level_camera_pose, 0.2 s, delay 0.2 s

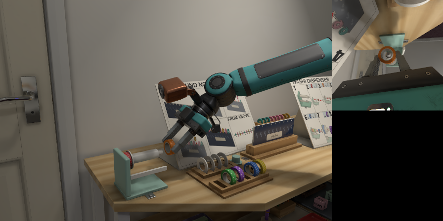R 15 265 704, -68 69 -25, 50 19 -84, 45. Base. Camera 371, 0 22 97, 100 0 0
R504566426432569475550519416045 B500500500

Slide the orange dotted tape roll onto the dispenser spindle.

R496569422433570475550519416042
